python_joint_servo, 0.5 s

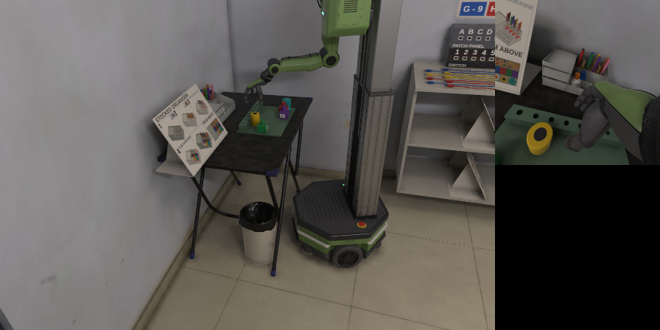R joints -9 11 99 -54 43, 446 -233 809, 11 23 -97, 85 -53 -3, 64, tips 15 7 124, 24 86 125, 7 86 125, -10 41 66. Torso joints 818. Base. Camera 497 1716 1628, 0 -85 -53, -100 4 -6
arm.servo_j([-0.162, 0.199, 1.731, -0.936, 0.746])
arm.gripper.move(0.064)
arm.move_thumb(0.015, 0.007, 0.124)
arm.move_index(0.024, 0.086, 0.125)
arm.move_middle(0.007, 0.086, 0.125)
arm.move_ring(-0.010, 0.041, 0.066)
torso.move(0.818)
base.move(0.000, 0.000, 0.000)

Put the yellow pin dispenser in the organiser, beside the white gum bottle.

arm.servo_j([-0.206, 0.059, 1.718, -0.789, 0.633])
arm.gripper.move(0.065)
arm.move_index(0.024, 0.087, 0.125)
arm.move_middle(0.007, 0.087, 0.125)
arm.move_ring(-0.010, 0.041, 0.065)
